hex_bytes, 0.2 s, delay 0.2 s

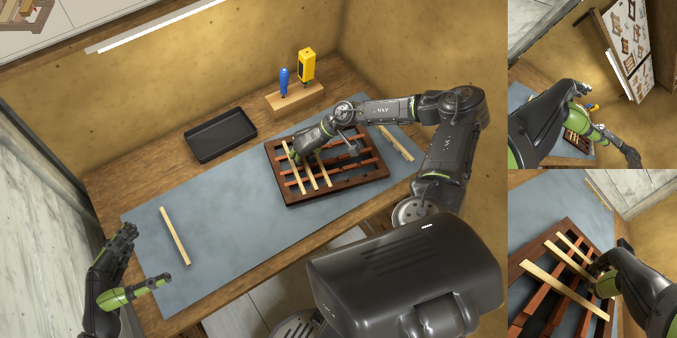R 92 1039 644, -9 99 13, -94 -4 -33, 7, tips 15 36 124, 23 58 125, 6 58 125, -10 43 56, -22 42 51. L -213 599 201, 75 -8 66, 65 -10 -75, 96, tips 15 12 123, 21 -106 124, 4 -106 125, -13 -107 122, -28 -104 102. Base. Camera 1078, -5 86 51, 100 6 0

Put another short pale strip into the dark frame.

7F87F2811800800800FFF800800800800800800800800800800800800800800800800800800800800800000800800800800800800800800800800800800800800800800800800
